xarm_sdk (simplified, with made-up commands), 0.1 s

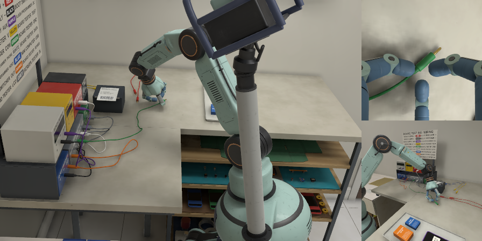R 402 -347 870, -16 -52 -84, -95 -16 28, 20, tips 0 -18 133, 16 9 133, -15 9 132. Base. Camera -117 1117 1683, 24 -83 -51, -95 -31 6
arm.set_servo_cartesian([401.7, -347.0, 869.6, 161.7, -28.0, -71.6])
arm.set_gripper_position(118)
arm.move_thumb(0.0, -18.0, 132.8)
arm.move_index(15.6, 8.8, 132.6)
arm.move_middle(-15.2, 9.1, 132.3)
base.move(0.0, 0.0, 0.0)

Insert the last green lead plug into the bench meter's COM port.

arm.set_servo_cartesian([400.6, -349.5, 856.5, 161.8, -28.1, -71.6])
arm.set_gripper_position(119)
arm.move_thumb(0.0, -18.3, 133.1)
arm.move_index(16.3, 9.0, 132.7)
arm.move_middle(-15.2, 9.1, 132.4)
base.move(0.1, 0.1, 0.0)
